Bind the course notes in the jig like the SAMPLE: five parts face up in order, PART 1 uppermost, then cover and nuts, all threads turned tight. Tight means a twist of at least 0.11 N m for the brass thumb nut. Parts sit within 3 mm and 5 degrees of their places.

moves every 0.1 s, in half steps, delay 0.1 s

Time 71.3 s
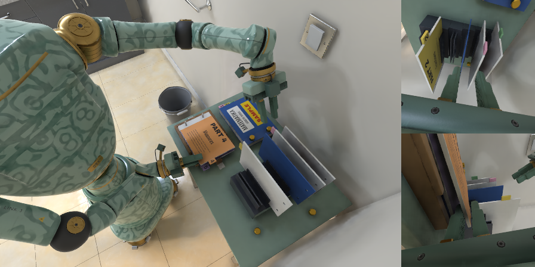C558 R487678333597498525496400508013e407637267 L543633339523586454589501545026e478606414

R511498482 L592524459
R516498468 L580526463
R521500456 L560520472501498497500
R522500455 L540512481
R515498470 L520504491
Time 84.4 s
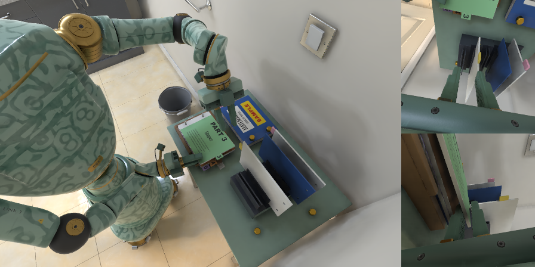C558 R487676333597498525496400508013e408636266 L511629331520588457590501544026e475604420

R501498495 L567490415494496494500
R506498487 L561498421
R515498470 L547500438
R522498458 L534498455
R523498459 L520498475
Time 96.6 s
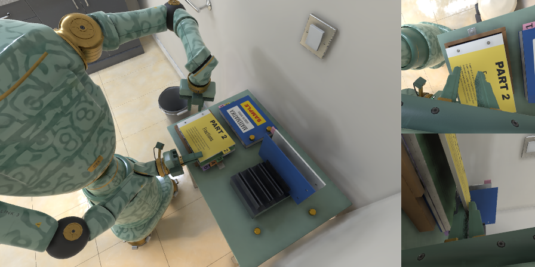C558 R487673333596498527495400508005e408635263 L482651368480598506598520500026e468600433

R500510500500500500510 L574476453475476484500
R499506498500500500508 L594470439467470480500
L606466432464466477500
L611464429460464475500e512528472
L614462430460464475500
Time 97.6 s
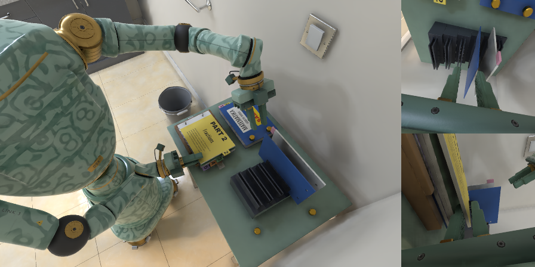C558 R487675332596498527496400508013e408636264 L535636336522586454589501545026e476610415

R518498467 L592498447498496497500
R521500460 L574500455
R519500461 L553500467
R512498477 L530498480
R504498491 L513498490
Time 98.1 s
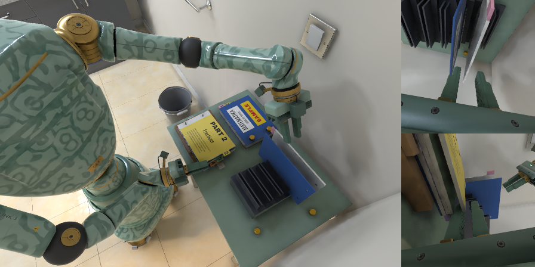C558 R492675324596498527496400508013e409634260 L555636325525585453588501547026e484608392

L503498498
hold
L500498500
hold
R498498501 L500500500
R497490499 L498508501
R495478499 L498520501
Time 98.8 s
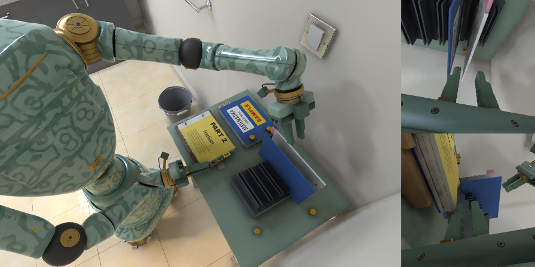C558 R492675323596498527496400508013e409633259 L556636324525585453588500547026e484607389

R489462497e507480473 L500538500
R485448497e508474465 L499554498
R486448496 L499558498
R489456497 L498554501
R492474498 L498536501
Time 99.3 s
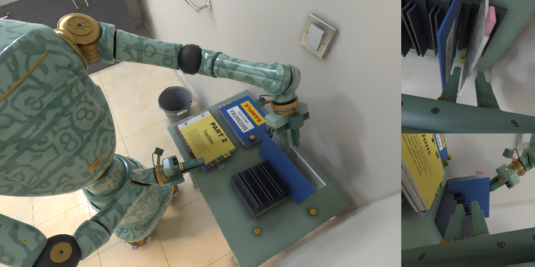C558 R489664322596498527496400508013e410628252 L556649324525585453588500547026e483612389

L499520498
R500496500 L499508498500502500500
L498502501500502500474
hold
hold
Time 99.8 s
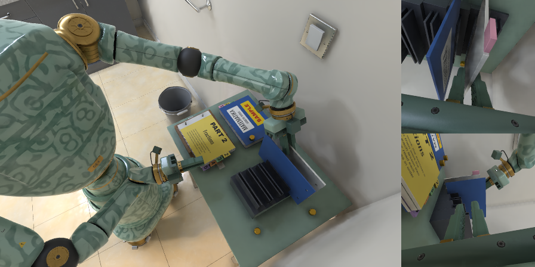C558 R489662322596498527496400508013e410627250 L556653324525585453588500547005e482614388

hold
L497494499
R496498498503498501500 L497474499
R494496497505496501518 L497450499
R486492492512490500500 L497418502
R478488490517486502500 L496394505
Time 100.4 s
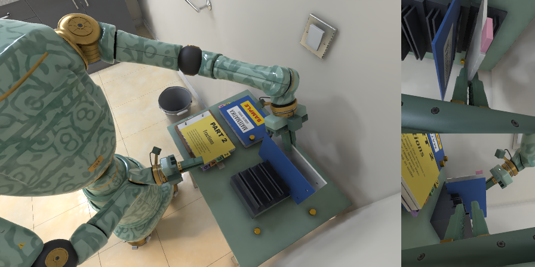C558 R488662322596498528496400506016e410627249 L556648324525585453588500547005e482612389

R471484482524480502500 L495382507
R467482480530476504500 L492384509
R464480477533474504500 L481392507497504499500
R464478477533472504500 L464404502494512497500
R464478477533472504500 L435428496488524495500
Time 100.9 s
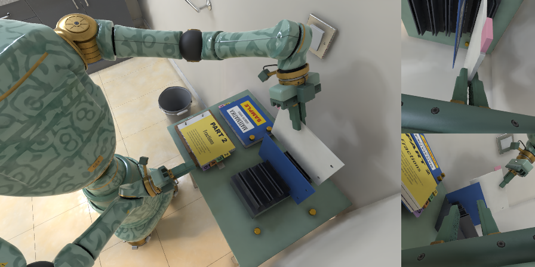C558 R481657317589492544500402482031e406623238 L554619326525584452589500546005e486600391

R463478475533474504500e482482464 L410454487483536494500
R461478476534474503500e482484469 L388474482477546492500
R463476475533474502500 L374486478474550492500
R464478474533474504500 L369492476474552492500
R464476474533474504500 L367492477474554492500
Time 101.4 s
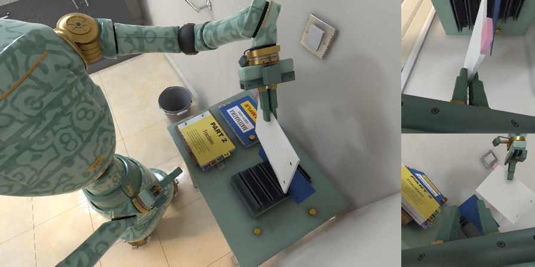C558 R470651310577479561512412454031e400619228 L529607322511573433599498514005e482605405

R463476475534474503500 L365492478474554492500
R462476474534474503500 L366492480474554492500e476546514
R462476474533472504500 L366492480474554492500
R463476473533472504500 L364492481474554492500
R462476471534474503500 L365492483474554492500
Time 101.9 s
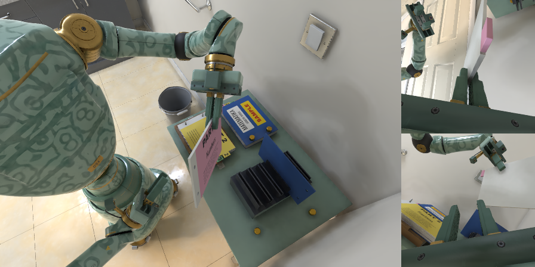C558 R460645303562462569530430435031e395617222 L494605317480556420594487467005e475616411

R462476471534474503500 L366492485473554490500
R463478473533474504500 L367492486474552492500e484546468
R466478473530476504500 L376492489475548493500
R471482478525480504500 L397494490480540493500
R480486481520486502500 L423496494485532495500
